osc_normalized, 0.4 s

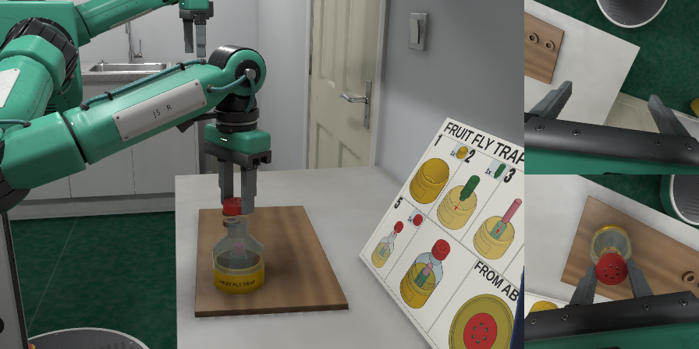R 350 -608 155, -1 0 -100, -34 94 0, 43. L 417 -82 349, 0 0 -100, 0 100 0, 110. Camera 107 -1362 461, 34 89 -31, 94 -35 0

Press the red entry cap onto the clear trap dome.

[0.004, -0.006, -0.058, 0.000, 0.000, 0.000, 0.42, 0.000, -0.001, 0.000, 0.000, 0.000, 0.000, -1.00]
